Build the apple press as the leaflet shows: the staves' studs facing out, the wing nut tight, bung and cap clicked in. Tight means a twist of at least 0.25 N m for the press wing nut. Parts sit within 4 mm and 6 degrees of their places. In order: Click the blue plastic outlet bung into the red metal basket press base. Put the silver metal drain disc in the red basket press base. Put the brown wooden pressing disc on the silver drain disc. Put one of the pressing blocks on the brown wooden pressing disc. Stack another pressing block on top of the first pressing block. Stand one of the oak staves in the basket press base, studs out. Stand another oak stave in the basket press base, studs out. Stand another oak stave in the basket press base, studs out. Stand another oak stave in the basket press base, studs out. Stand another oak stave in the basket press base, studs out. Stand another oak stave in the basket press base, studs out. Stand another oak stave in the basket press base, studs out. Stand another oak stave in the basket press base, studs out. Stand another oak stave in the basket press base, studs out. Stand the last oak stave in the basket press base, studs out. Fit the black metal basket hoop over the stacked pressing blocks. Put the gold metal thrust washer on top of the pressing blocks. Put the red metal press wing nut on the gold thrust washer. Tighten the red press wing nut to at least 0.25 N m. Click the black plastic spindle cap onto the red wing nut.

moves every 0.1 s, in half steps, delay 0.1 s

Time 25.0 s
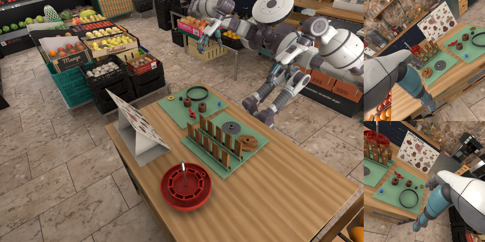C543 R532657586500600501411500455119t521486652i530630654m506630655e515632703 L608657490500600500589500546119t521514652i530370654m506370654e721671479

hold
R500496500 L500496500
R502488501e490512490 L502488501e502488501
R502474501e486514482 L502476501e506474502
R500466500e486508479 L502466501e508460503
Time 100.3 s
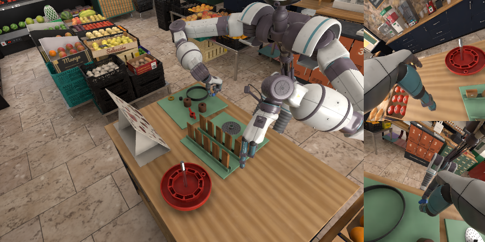C543 R532718547498600502591501542004t521538653i524573655m509554581e482643632 L549666384498600499554502584085t521514652i522371653m508446593e668660391

R489496489427486463500e561502617
R491500488429486461500m500502499e557506596
R494502485436488465500e544506567
R498506483446492468500
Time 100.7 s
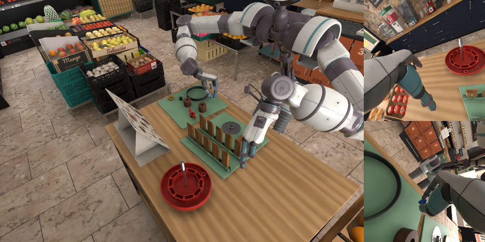C543 R531716543527586456586500551005t522538653i524573655m509555579e493643655 L549666384498600499554502584085t521514652i522371653m508446593e668660391

R498512486466494478500
R499518492485498490500
R501516496
hold
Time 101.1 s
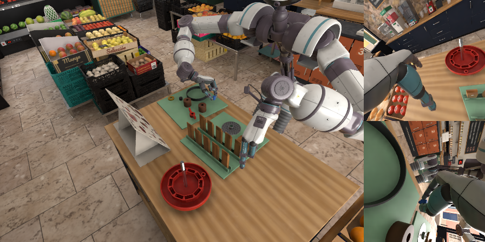C543 R532718539539571441584499554005t522538653i524573655m509556579e497646660 L549667384498600499554502584085t521514652i522371653m508446593e668660391

hold
hold
hold
hold
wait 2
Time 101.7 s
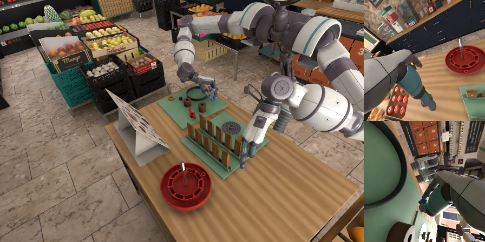C543 R532719539538571441584499554005t522538653i524573655m509556579e497646660 L549666384498600499554502584085t521514652i522371653m508446593e668660391

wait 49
R500504500
R500508500
R501512498
R500512497
R498510499
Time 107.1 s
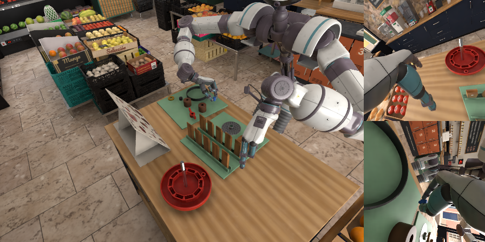C543 R532720539538571441584499554005t522538653i524573655m509556579e497647660 L549666384498600499554502584085t521514652i522371653m508446593e668660391

R500510500
R500510500
R501512498500498500500
R500510500
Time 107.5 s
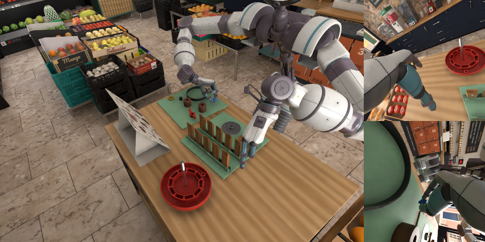C543 R532722539538571441584499554005t522538653i524573655m509556579e497648659 L549666384498600499554502584085t521514652i522371653m508446593e668660391

R500510500
R498510499
R500510500
R500510500
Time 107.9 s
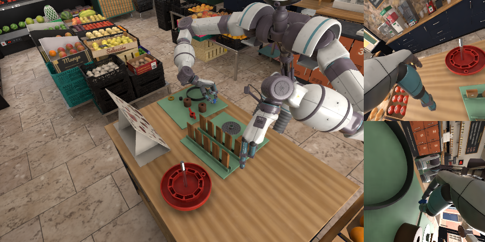C543 R532724539539571441584499555005t522538653i524573655m509556579e496649659 L549666384498600499554502584085t521514652i522371653m508446593e668660391

R500510500
R500512500
R500510500
hold
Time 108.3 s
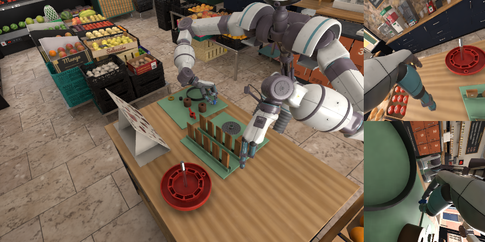C543 R532727539539571441584499555005t522538653i524573655m509556579e496650658 L549666384498600499554502584085t521514652i522371653m508446593e668660391

R500500500
hold
hold
hold
hold
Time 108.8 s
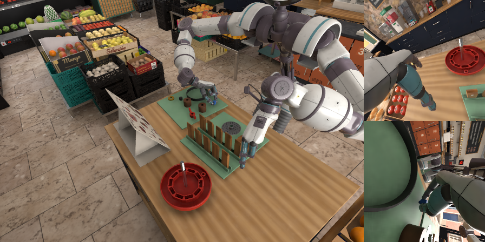C543 R532727539539571441584499555005t521538653i524573655m509556579e496650658 L549666384498600499554502584085t521514652i522371653m508446593e668660391

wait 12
Rt502506499i501494499
Rt500502500i500498500
Rt500499500i500501500
hold
Rt500499500
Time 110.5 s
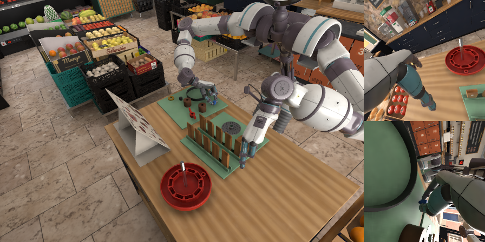C543 R532727539539571441584499555007t521538653i524574656m509556579e496650658 L549666384498600499554502584085t521514652i522371653m508446593e668660391

Rt500499500i500501500
Rt500497500i499503500
Rt501493499i499509499m500499503
Rt501492500i499510499m500499504
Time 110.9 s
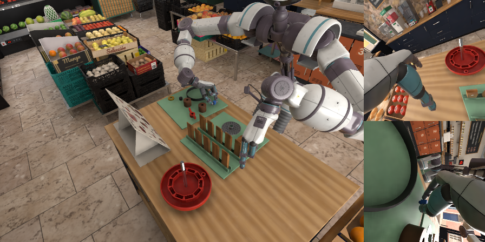C543 R532727539539571441584499555009t521536653i524575655m509556579e496650658 L549667384498600499554502584085t521514652i522371653m508446593e668660391

Rt500495500m500499509
Rt500499500m500500505
Rt500501500m500500503
Rm500500503
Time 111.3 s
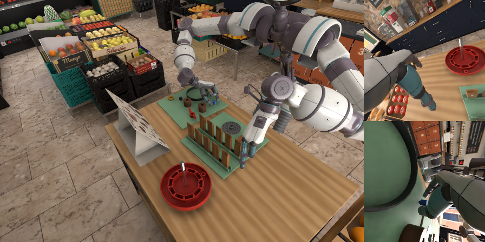C543 R532727539539571441584499555020t522529653i523585654m509555586e496650658 L549666384498600499554502584085t521514652i522371653m508446593e668660391

Rm500501504
Rm500500503
Rm500500503
hold
Rm500500502
Rm500500502
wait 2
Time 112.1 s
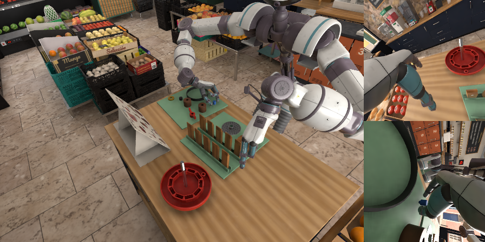C543 R532727539539571441584499555019t522530653i523585654m509554593e496650658 L549666384498600499554502584085t521514652i522371653m508446593e668660391

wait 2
R500486500
R501472498
R501468498
R500474500
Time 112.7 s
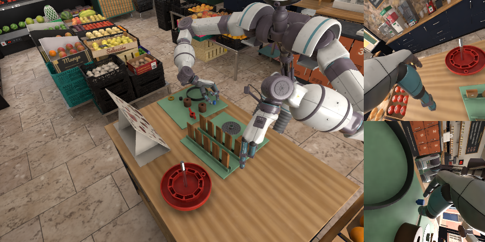C543 R532723539539571441584499555019t522530653i523585654m509554593e496649659 L549666384498600499554502584085t521514652i522371653m508446593e668660391

R499484502
hold
hold
hold
hold
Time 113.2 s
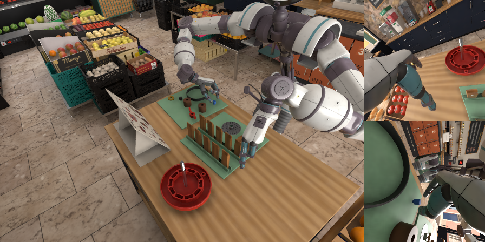C543 R532721539539571441584499555019t522530653i523585654m509554593e497648659 L549666384498600499554502584085t521514652i522371653m508446593e668660391

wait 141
R501494498506508502500
R502488497516518505500
R505482497532534508500
R505480497544548509500
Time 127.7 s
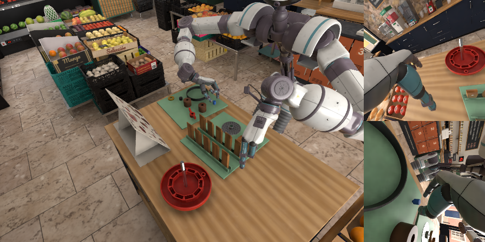C543 R532720539534575443587498550019t522530653i523585654m509554593e497647660 L549667384498600499554502584085t521514652i522371653m508446593e668660391

R507478495552556505500e492476497
R505478494556558501500
R500480490556558493500
R498484486554556489500
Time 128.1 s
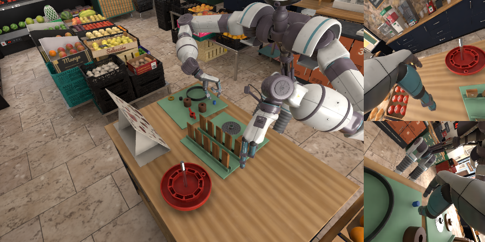C543 R532716539512593465599492512019t522530653i523585654m509554593e495643659 L549666384498600499554502584085t521514652i522371653m508446593e668660391

R501494483547548486500
R505502481537538486500
R504516488520522490500
R501524496507510495500e496504492
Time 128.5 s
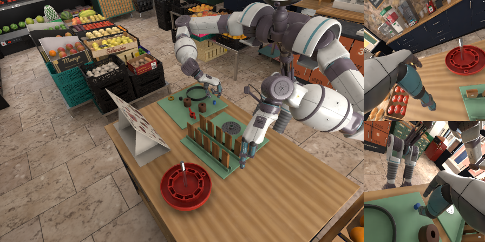C543 R532715537512599494596487474019t522530653i523585654m509554593e491643651 L549667384499600499554502584085t521514652i522371653m508446593e668660391

R502518501
hold
hold
hold
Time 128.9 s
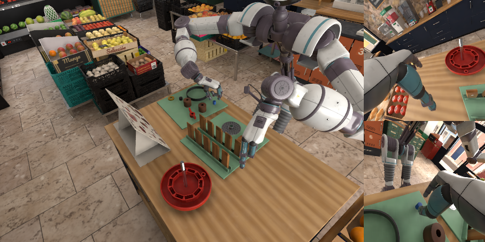C543 R533718536514599497594486470019t522530653i523585654m509554593e490644650 L549666384498600499554502584085t521514652i522371653m508446593e668660391

hold
hold
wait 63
R500518500
R499534502499498502500
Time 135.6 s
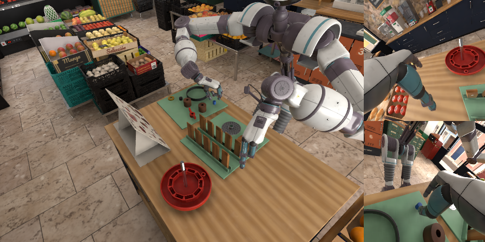C543 R533718536514599497594486470019t522530653i523585654m509554593e491644650 L549666384498600499554502584085t521514652i522371653m508446593e668660391

R499540502
R500532500
R500520500
hold
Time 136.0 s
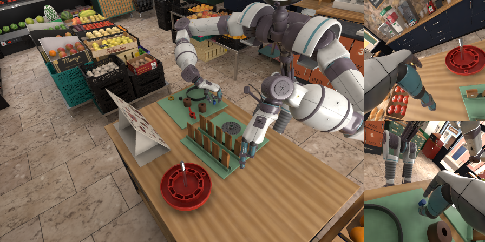C543 R533725536514599496595486471019t522530653i523585654m509554593e491647650 L549667384498600499554502584085t521514652i522371653m508446593e668660391

R500500500
hold
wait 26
Rt499504500i500497500
hold
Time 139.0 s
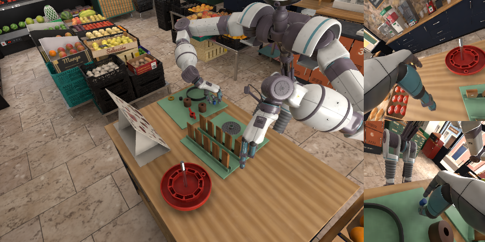C543 R533726536513599496595486471019t522530653i523585654m509554593e491647649 L549666384498600499554502584085t521514652i522371653m508446593e668660391

Rt500504500i500496500
Rt500503500i500496500
Rt500503500
Rt500503500i500496500
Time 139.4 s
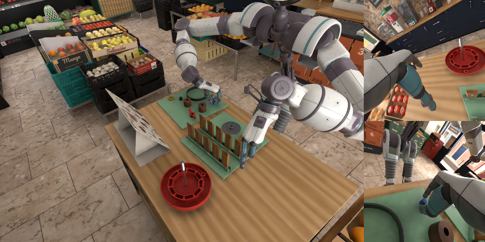C543 R533726536513599496595486471012t521535653i523581655m509554593e491647649 L549666384498600499554502584085t521514652i522371653m508446593e668660391

Rt500503500i500496500
Rt500503500
Rt500503500i501496500
Rt500499500i501496500
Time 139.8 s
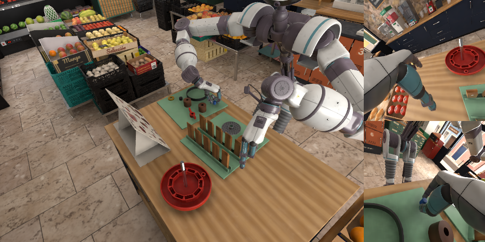C543 R533726536513599496595486471007t521538653i523577655m509555593e491647649 L549666384498600499554502584085t521514652i522371653m508446593e668660391

Rt500506498i501493498m500500499
Rt501516495i502485495m500499496
Rt503526491i504478491
R500498500m500500496
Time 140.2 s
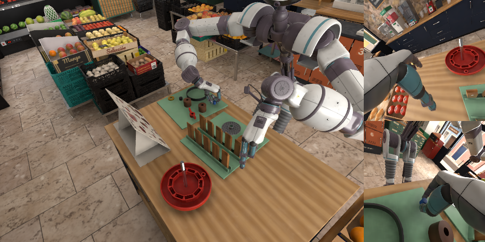C543 R533726536513599496595486471004t521539652i524573654m509554591e491647649 L549667384498600499554502584085t521514652i522371653m508446593e668660391

R500486500m500500496
R498468496m500500496
R488440480500502500500t506523493i502479492m500500496e490476490
R478418460501506498500m500500496e483472476
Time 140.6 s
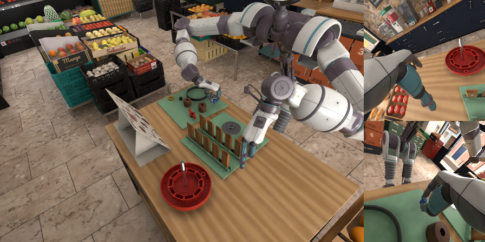C543 R532721536513599496595486471001t519541652i526573654m509554586e491646650 L549666384498600499554502584085t521514652i522371653m508446593e668660391

R467412438501510498500e475472460
R459416422500514500500m500500496
R457426410500516500500
R456430404500518500500
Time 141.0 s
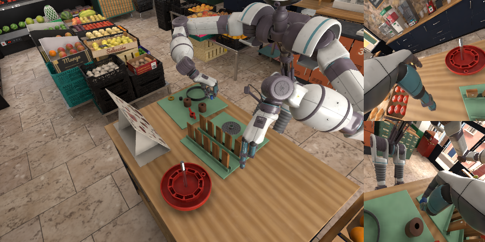C543 R525704522513599496592486463001t521542652i525573654m509554581e486641643 L549667384499600499554502584085t521514652i522371653m508446593e668660391

R458438401500518500500m500501498e470482425
R459444397499518502500e471476424
R460450392499520502500e473478418
R463456389499520502500e476482415
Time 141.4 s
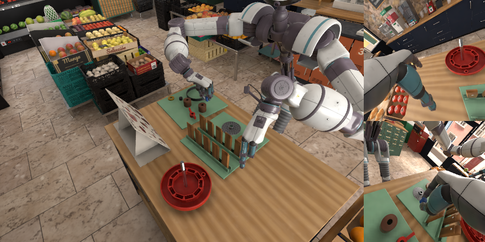C543 R517691501512599495587487452001t521542652i524573654m509555579e480637627 L549666384499600499554502584085t521514652i522371653m508446593e668660391

R465464386497518500500e479484410
R468470383497518500500e483486408
R469480381499520502500e487488403
R471488378499520502500e491490401
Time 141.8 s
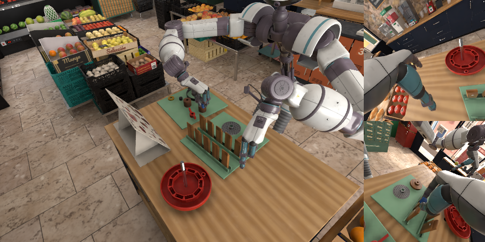C543 R510684477512599493579487441001t521542652i524573654m509555579e476633608 L549666384499600499554502584085t521514652i522371653m508446593e668660391

R475498376499518502500e495492399
R478504376498518503500e500496400
R481516378498520503500e504500401
R484522378496520502500e508504402
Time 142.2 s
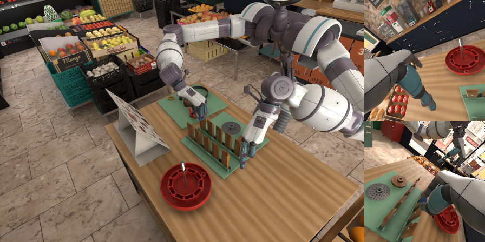C543 R506683452510599493571487431001t521542652i524573654m509555579e475632586 L549667384499600499554502584085t521514652i522371653m508446593e668660391

R487532380496520502500t505521492i503480492m500501500e514508402
R492542381498518503500e518512402
R494550385498518503500e523516403
R498560389499520502500e527524407
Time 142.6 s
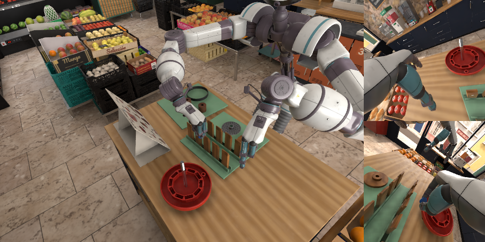C543 R504690427509599491562487422001t523543652i524573654m509556579e478633565 L549666384499600499554502584085t521514652i522371653m508446593e668660391

R499566392498520503500e531528410
R504574398498516503500e535534410
R505576413498512503500e538538420
R503566428e536536434
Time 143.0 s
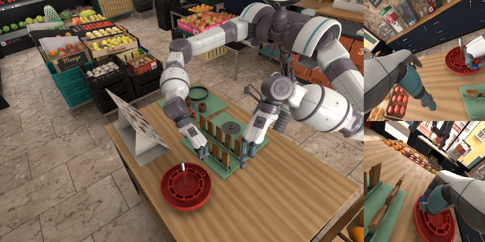C543 R504704405508599490552488415001t524543652i524573654m509556579e485639545 L549667384499600499554502584085t521514652i522371653m508446593e668660391

R502552456
R501542483
R500520497
R498510503
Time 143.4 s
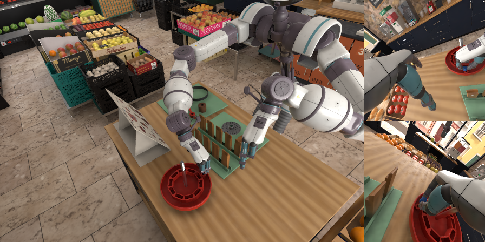C543 R505713397507599490551487415001t524543652i524573654m509556579e491645535 L549667384498600499554502584085t521514652i522371653m508446593e668660391

hold
Rt501520493
hold
R500500500
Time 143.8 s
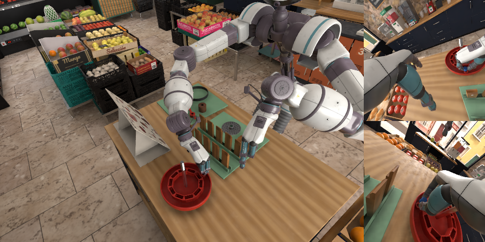C543 R505714397507599489550487415001t524543652i524573654m509556579e491646535 L549666384498600499554502584085t521514652i522371653m508446593e668660391

hold
hold
hold
hold
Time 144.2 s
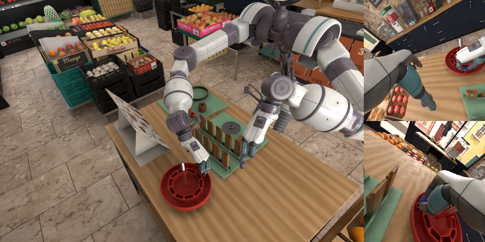C543 R505713398506599489550487415001t523543652i524573654m509556579e491646535 L549666384498600499554502584085t521514652i522371653m508446593e668660391

hold
hold
hold
hold
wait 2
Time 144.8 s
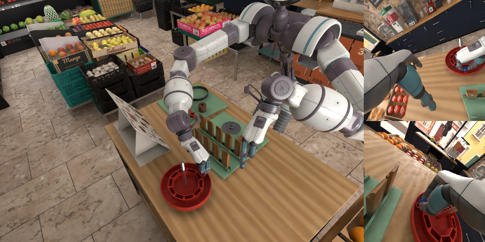C543 R505714398506599489550487415001t523543652i524573654m509556579e491646535 L549666384498600499554502584085t521514652i522371653m508446593e668660391

hold
hold
hold
hold
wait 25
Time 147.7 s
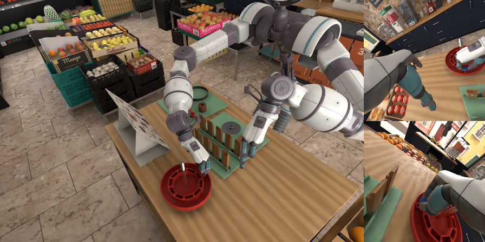C543 R505714398506599489550487415001t522543652i524573654m509556579e491646535 L549666384498600499554502584085t521514652i522371653m508446593e668660391

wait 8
R497504500500502497500
R497508500497502495500
R496512502
R497512500498500496500t502520493i504479492
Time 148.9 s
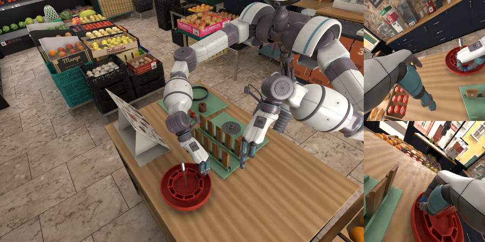C543 R505715398509599488549485414001t522543652i524573654m509556579e491647536 L549667384498600499554502584085t521514652i522371653m508446593e668660391

R500510500
R503514500
R501512498
R500512500
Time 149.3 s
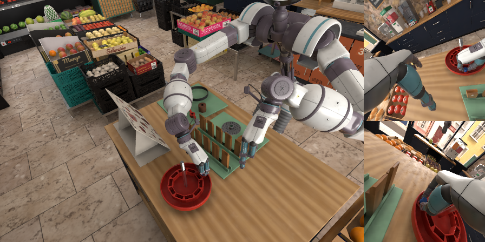C543 R505717398510599488549484414001t521543652i525573654m509556579e491650536 L549666384498600499554502584085t521514652i522371653m508446593e668660391

R500514500
R500518500
R498522499
R498526499
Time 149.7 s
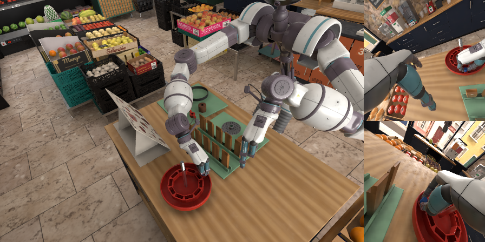C543 R505717398510599487549484414001t521543652i525573654m509556579e491651536 L549666384498600499554502584085t521514652i522371653m508446593e668660391

R498528499
R497532500
R497538500
R497504495500500500500 L497504495
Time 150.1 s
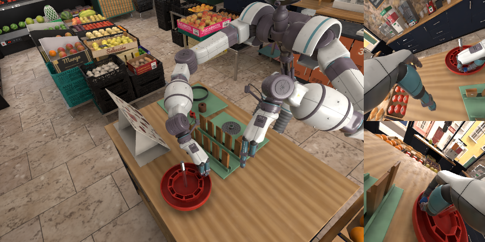C543 R505718398510599486549483415001t520543652i525574654m509556579e491652536 L549666384498600499554502584085t521514652i522371653m508446593e668660391

R497504498503500500500
hold
Rt503521492
hold
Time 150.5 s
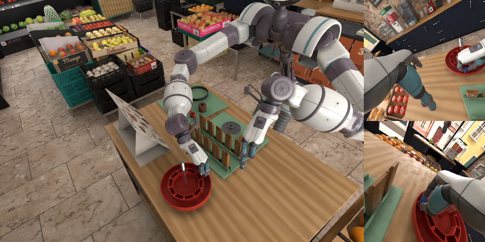C543 R505717397510599487549484414002t521542652i525574654m509556579e491651536 L549667384498600499554502584085t521514652i522371653m508446593e668660391

hold
hold
hold
R497508500
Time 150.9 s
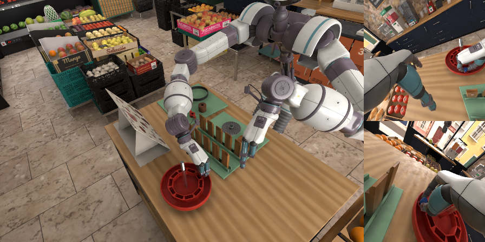C543 R505717397510599487549484414003t519542652i525575655m509556579e491652536 L549667384498600499554502584085t521514652i522371653m508446593e668660391

hold
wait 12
Rt505522493
hold
hold
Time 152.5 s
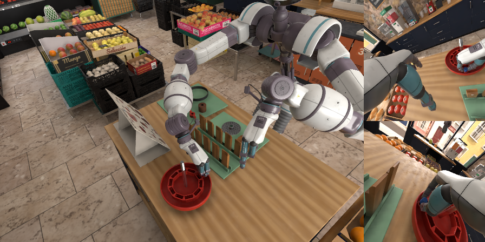C543 R505717397510599487549484414003t520542652i525575655m509556579e491652536 L549667384498600499554502584085t521514652i522371653m508446593e668660391

hold
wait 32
R497506500
R499502502502500501500
R499498502503500502500
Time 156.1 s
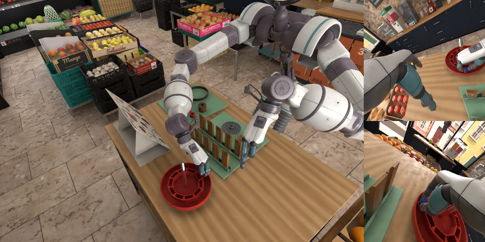C543 R505717397510599487549484414003t520541652i525575655m509556579e491652536 L549667384498600499554502584085t521514652i522371653m508446593e668660391

R498496503505498504500
R500496503505498504500
R502500501503500502500
R502508501
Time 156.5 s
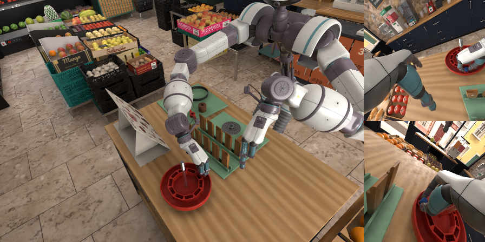C543 R504717398508599490550487414003t520541652i525574655m509556579e491650535 L549667384498600499554502584085t521514652i522371653m508446593e668660391

R500512500
R500512500
R500516500
R500520500
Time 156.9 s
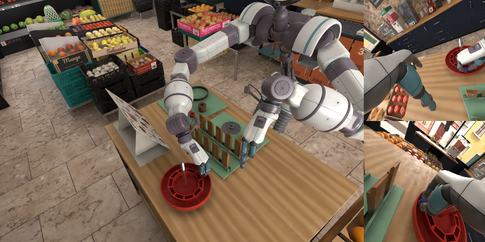C543 R505717398508599490550488414003t520541652i525574654m509556579e491650535 L549666384498600499554502584085t521514652i522371653m508446593e668660391

R498524499
R498528499
R497532500e504508495
R497536500
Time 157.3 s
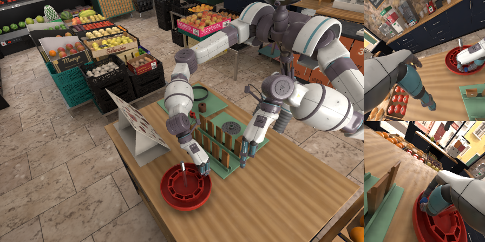C543 R505717398508599490550487414003t520542652i525575655m509556579e492650535 L549666384498600499554502584085t521514652i522371653m508446593e668660391

R498504496 L497504495
R497504498
hold
hold
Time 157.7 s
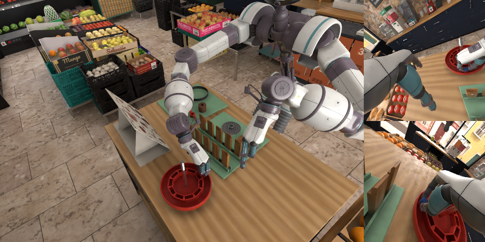C543 R505718398508599490550488414003t520542652i525575655m509556579e492650535 L549667384499600499554502584085t521514652i522371653m508446593e669660391

hold
hold
hold
hold
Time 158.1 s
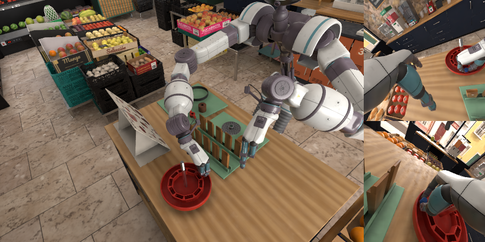C543 R505718398508599490550488414003t520541652i525575655m509556579e492650535 L549666384498600499554502584085t521514652i522371653m508446593e668660391

hold
hold
hold
Rt503522492
